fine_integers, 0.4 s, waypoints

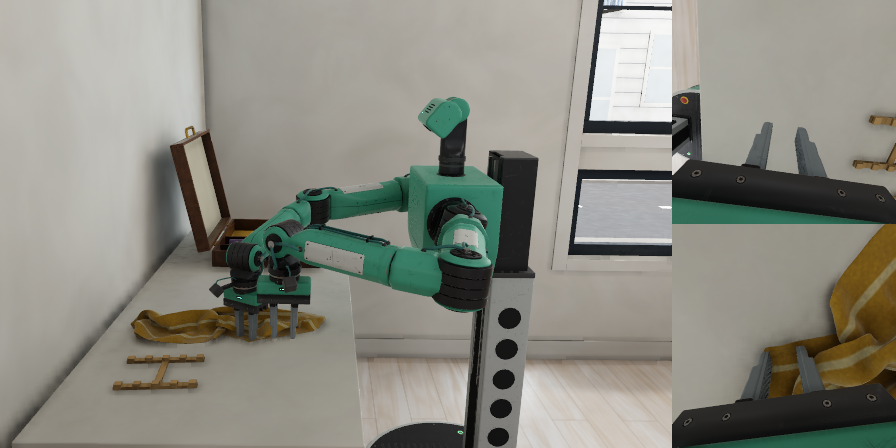R 606 233 14, -1 1 -100, 84 -54 -1, 30. L 492 480 135, 2 0 -100, 100 0 2, 28. Base. Camera 405 1667 686, -2 -97 -25, -100 1 2
60611,23316,1418,-27420,-15023,-29,3027,49154,47976,13456,22080,22161,142,2832,0,0,0

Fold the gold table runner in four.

60661,23273,1149,-27498,-14931,-42,2328,49215,48002,13400,22083,22164,130,2832,2,-23,0
